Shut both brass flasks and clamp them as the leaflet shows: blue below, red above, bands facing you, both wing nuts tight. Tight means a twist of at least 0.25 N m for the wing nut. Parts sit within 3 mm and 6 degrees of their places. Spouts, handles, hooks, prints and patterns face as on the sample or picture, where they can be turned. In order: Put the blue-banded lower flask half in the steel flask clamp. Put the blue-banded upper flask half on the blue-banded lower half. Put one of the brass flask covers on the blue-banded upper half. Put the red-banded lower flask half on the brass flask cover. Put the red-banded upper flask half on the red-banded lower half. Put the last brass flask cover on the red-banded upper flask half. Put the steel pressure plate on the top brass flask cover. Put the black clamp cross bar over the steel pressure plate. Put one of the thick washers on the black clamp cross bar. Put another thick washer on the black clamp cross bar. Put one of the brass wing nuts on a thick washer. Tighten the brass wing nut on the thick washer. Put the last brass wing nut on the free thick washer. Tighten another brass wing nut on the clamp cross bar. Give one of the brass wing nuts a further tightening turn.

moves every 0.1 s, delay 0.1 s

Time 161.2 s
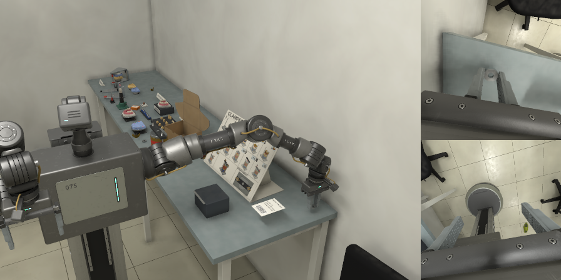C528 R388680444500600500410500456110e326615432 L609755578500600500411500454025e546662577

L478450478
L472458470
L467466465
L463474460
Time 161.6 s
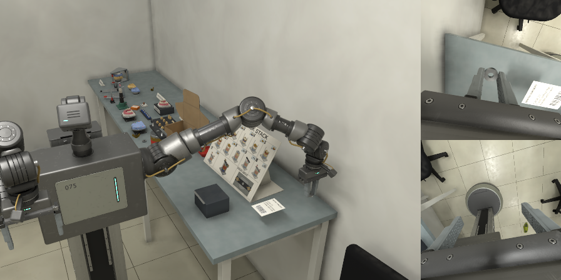C528 R387680444500600500410500456110e326615432 L601735569501600500411500454025e540647581

L461480458
L460485456
L460486456
L460487456
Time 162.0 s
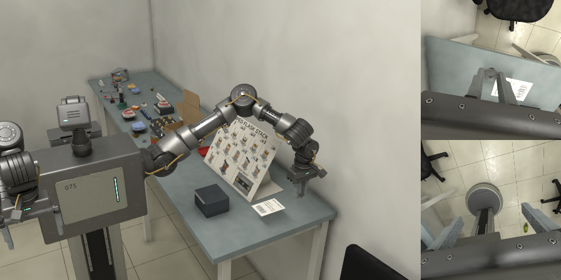C528 R387680444500600500410500456110e326615432 L586726553501600500411501454025e534637584

L460487455
L460487455
L460487455
L460487456
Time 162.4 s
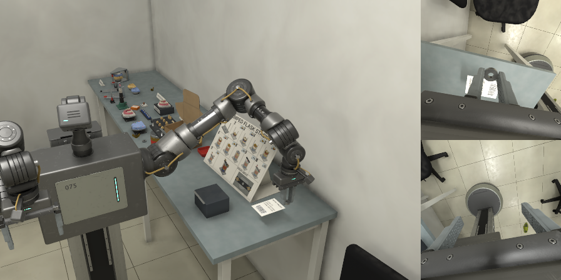C528 R387680444500600500410500456110e326615432 L570720536501600500411501454025e531632582

L460487456
L460487456
L462488457
L468490464
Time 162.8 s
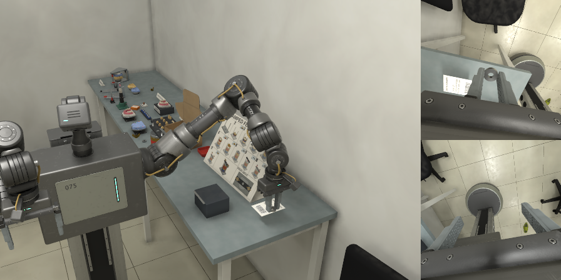C528 R387680444500600500410500456110e326615432 L554715519501600500411501454025e529626574

L477493474
L487497486
L495499495
hold
